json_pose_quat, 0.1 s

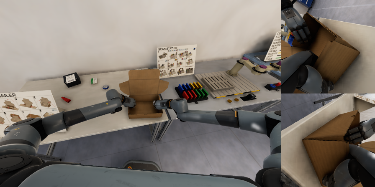R 554 -117 35, 68 -4 -73, -10 98 -14, 4, tips 16 39 123, 25 60 123, 6 59 123, -14 59 121. L 527 122 30, 36 18 -91, -10 98 15, 4, tips 16 -42 122, 25 -63 123, 6 -61 120, -14 -61 119. Base. Head 4 50. Camera 125 5 665, 65 4 -76, 6 -100 0
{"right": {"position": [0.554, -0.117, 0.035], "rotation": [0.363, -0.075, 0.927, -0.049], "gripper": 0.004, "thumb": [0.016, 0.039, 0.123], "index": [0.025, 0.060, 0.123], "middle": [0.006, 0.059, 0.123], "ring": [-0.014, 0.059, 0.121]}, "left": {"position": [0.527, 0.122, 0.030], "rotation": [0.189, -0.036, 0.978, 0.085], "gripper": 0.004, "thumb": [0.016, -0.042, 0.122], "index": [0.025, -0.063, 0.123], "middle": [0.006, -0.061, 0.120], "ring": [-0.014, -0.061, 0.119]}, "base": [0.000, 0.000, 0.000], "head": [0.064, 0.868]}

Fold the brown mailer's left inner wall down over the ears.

{"right": {"position": [0.554, -0.114, 0.033], "rotation": [0.363, -0.079, 0.927, -0.047], "gripper": 0.000, "thumb": [0.017, 0.059, 0.115], "index": [0.025, 0.053, 0.120], "middle": [0.006, 0.055, 0.122], "ring": [-0.014, 0.058, 0.121]}, "left": {"position": [0.526, 0.121, 0.023], "rotation": [0.184, -0.036, 0.979, 0.085], "gripper": 0.000, "thumb": [0.022, -0.066, 0.110], "index": [0.026, -0.058, 0.121], "middle": [0.006, -0.054, 0.118], "ring": [-0.015, -0.060, 0.119]}, "base": [0.000, 0.000, 0.001]}
